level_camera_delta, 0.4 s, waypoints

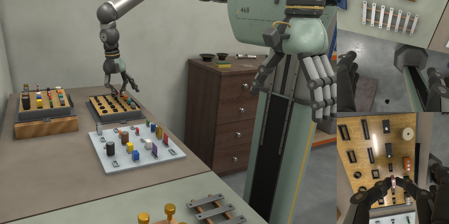R -204 359 1130, 10 99 5, 90 -11 41, 0, tips 0 -8 144, 23 77 145, 0 8 146, -23 79 145. L 228 160 493, 1 100 -1, -55 1 84, 126, tips 0 76 145, 23 -74 147, 0 -74 147, -23 -74 147. Base. Camera 433, 1 37 93, 100 -3 0

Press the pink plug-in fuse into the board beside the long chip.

R494519512500500500500t500524486i500501500m500459470r500500500 L500500500 B500500500
